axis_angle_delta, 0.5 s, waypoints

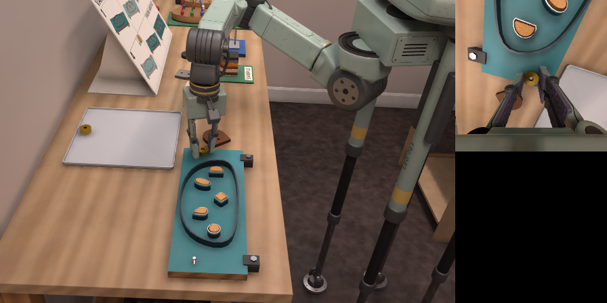R 611 79 42, 0 0 -100, 99 12 0, 26. Base. Camera 740 936 687, -17 -78 -60, -98 17 6

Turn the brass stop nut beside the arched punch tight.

position: -0.1 0.0 0.0; rotation: 0.00 0.00 -1.00 63.4; gripper: 1.8
base: 0.0 0.0 0.0
